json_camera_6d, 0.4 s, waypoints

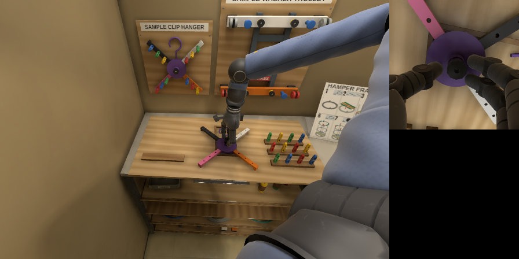R 166 48 903, 0 73 68, -8 -68 73, 33, tips 0 -28 176, 15 28 178, -15 27 178. Base. Head -32 41. Camera 1544, -1 -74 -67
{"arm": {"position": [0.166, 0.048, 0.903], "rotation": [-0.997, 0.051, -0.062, -0.080, -0.676, 0.732], "gripper": 0.033, "thumb": [0.000, -0.028, 0.176], "index": [0.015, 0.028, 0.178], "middle": [-0.015, 0.027, 0.178]}, "base": [0.000, 0.000, 0.000], "head": [-0.562, 0.720]}

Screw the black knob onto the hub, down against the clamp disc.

{"arm": {"position": [0.165, 0.048, 0.903], "rotation": [-0.997, 0.051, -0.061, -0.080, -0.676, 0.732], "gripper": 0.034, "thumb": [0.000, -0.029, 0.177], "index": [0.015, 0.028, 0.178], "middle": [-0.015, 0.028, 0.178]}, "base": [0.000, 0.000, 0.000], "head": [-0.563, 0.720]}
